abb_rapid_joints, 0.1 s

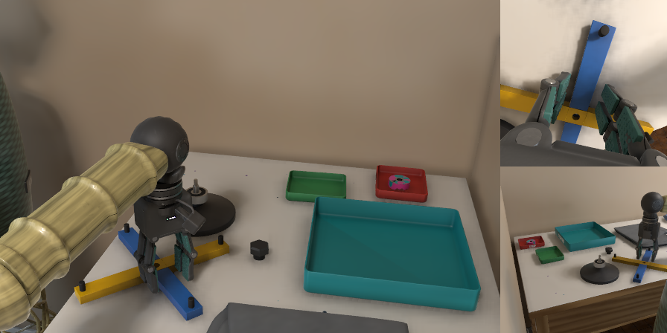R joints 128 82 66 137 104 96 -57, 468 -367 33, -1 1 -100, -93 -35 1, 51. Torso joints 428. Base. Camera 442 -1164 614, 18 88 -44, 98 -20 1
MoveAbsJ [128.0,82.1,65.9,136.6,103.8,95.8,-56.7], vmax, fine, tool0;
g_MoveTo 50.8;
Set_torso [428.1];
Set_base [0.0,0.0,0.0];

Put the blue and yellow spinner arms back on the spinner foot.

MoveAbsJ [127.4,82.4,65.3,136.9,102.8,95.0,-56.6], vmax, fine, tool0;
